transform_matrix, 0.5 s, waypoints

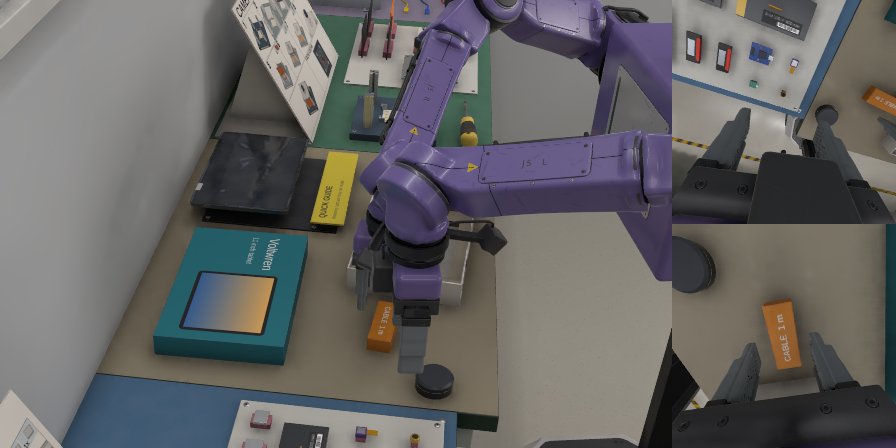R 486 94 56, 0 0 -100, 96 -29 0, 56. L 496 322 182, 0 0 -100, -6 -100 0, 74. Base. Camera 675 1182 919, -9 -83 -55, -100 9 3
right matrix: 0.291 0.957 0.000 0.486 0.957 -0.291 -0.004 0.094 -0.004 0.001 -1.000 0.056; gripper: 0.056
left matrix: 0.998 -0.062 0.001 0.496 -0.062 -0.998 0.000 0.322 0.001 0.000 -1.000 0.182; gripper: 0.074
base: 0.000 0.000 0.000

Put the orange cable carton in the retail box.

right matrix: 0.295 0.956 0.000 0.486 0.956 -0.295 -0.003 0.094 -0.003 0.001 -1.000 0.024
